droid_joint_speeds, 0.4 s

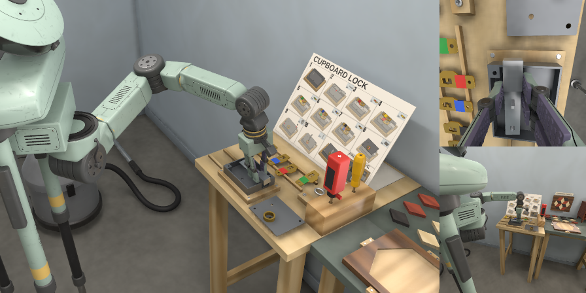R joints -61 104 82 109 82 90 16, 718 51 60, 13 6 -99, -90 -41 -14, 24. Torso joints 619. Base. Camera 464 -1027 932, 10 81 -58, 99 -12 0

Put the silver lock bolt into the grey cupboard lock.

[0.11, -0.08, 0.08, -0.26, -0.18, 0.11, 0.13, 0.90, 0.000, 0.000, 0.000, 0.000]
